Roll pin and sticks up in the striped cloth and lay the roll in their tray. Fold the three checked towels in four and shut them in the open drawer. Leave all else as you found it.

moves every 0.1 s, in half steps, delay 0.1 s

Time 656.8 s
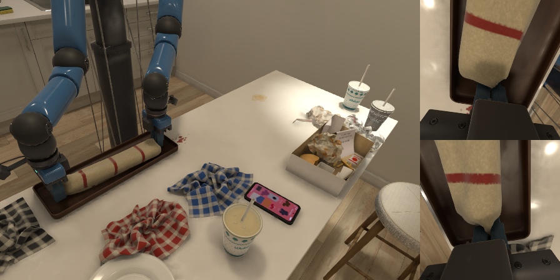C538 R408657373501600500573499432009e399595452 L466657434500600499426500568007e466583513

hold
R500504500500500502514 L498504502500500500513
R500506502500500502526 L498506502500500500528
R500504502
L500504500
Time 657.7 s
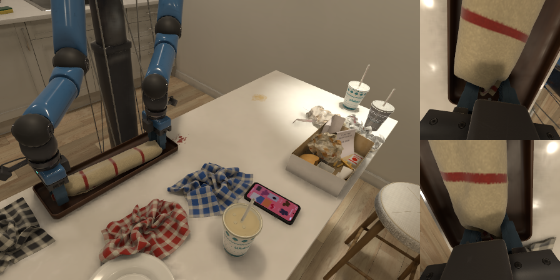C538 R408658373500600500573500432035e399595452 L466659434500600500426500568035e466583513

hold
hold
hold
hold
hold
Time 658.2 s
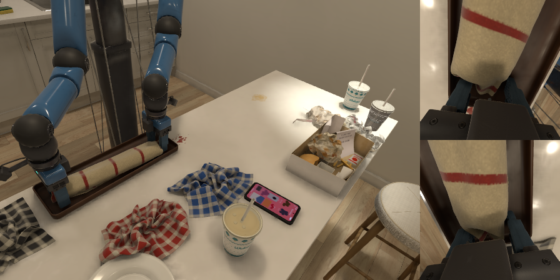C538 R408658373500600500573500432055e399595452 L466658434500600500426500568055e466583513

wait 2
R498492498502500498505 L502494502498500502505
R494484496504500496525 L504486506496500504525
R492474492506500494500 L509478510494500504500
R489468489510498491500 L513470513492500506500
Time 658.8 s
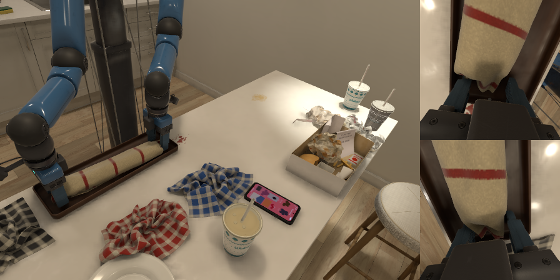C538 R407655372503600503573500432055e398594450 L467656436497600497426500568073e467586517

R487464485513500487500 L517466513485500513500
R487460481519500483500 L519464515481500519500
R487456477521500481500 L525462519479500521500
R486454473521500481500 L527460519479500519500
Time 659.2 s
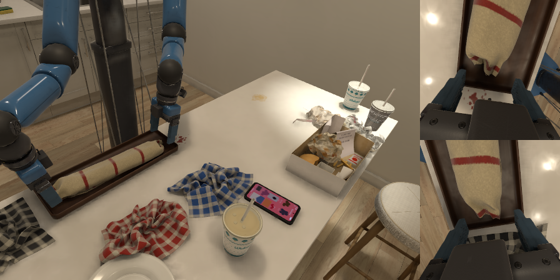C538 R404647367514598516573500432080e395586438 L471647439485598484426500568080e471593528

R487462477517500483500 L525468517483500515500
R489470483511500487500 L519476513489500513500
R493484490506500494500 L510488507494500506500
R498494496
